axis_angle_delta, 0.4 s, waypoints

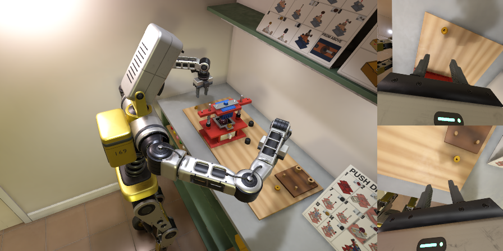R 512 -280 185, 0 0 -100, 50 -86 0, 40. L 492 335 171, -1 6 -100, 99 12 0, 50. Base. Camera -76 -742 987, 30 68 -66, 91 -41 0

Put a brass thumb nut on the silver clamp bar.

left position: -0.1 2.0 -2.5; rotation: 0.08 -0.02 -1.00 29.2; gripper: 4.0
